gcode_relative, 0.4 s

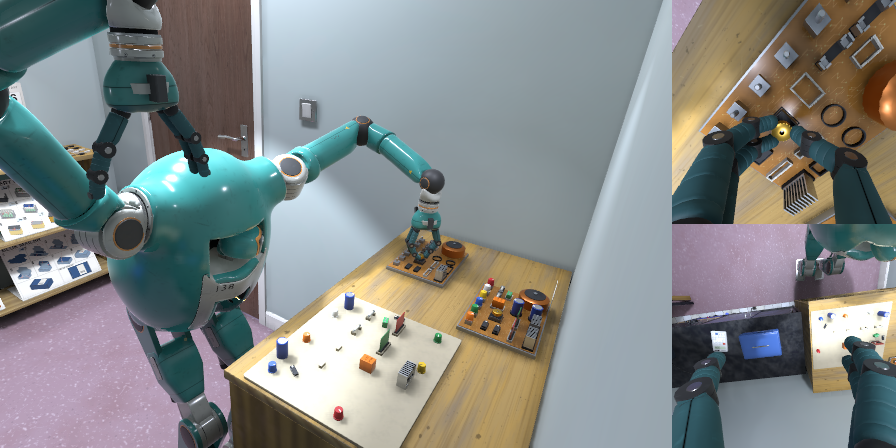R 330 -291 448, 0 0 -100, 0 100 0, 126, tips 0 -75 146, 12 74 147, -12 74 147. L 398 506 45, 1 0 -100, 70 71 1, 11, tips 0 15 145, 12 -15 146, -12 -13 146. Base. Camera 850 -575 624, -54 74 -40, 79 61 5

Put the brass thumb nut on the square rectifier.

T2 G91 G1 X0.1 Y-0.9 Z0.8 A0.0 B-0.2 C-38.0 S0.0
